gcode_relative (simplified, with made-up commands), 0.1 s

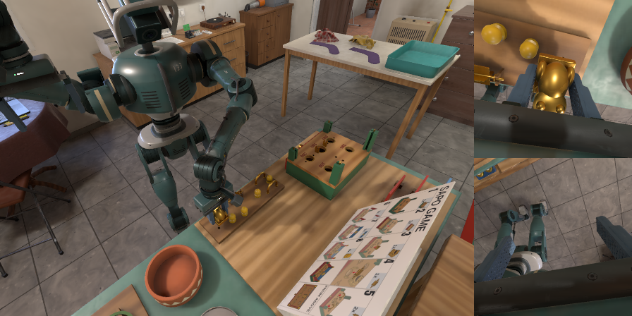R 329 -319 444, 0 0 -100, 0 -100 0, 110. L 541 -52 76, 0 0 -100, 17 -99 0, 44. Base. Camera 954 -198 712, -64 36 -68, 54 84 -7

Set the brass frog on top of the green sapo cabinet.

T2 G91 G1 X2.7 Y22.6 Z5.4 A0.0 B0.0 C0.0 S33.7
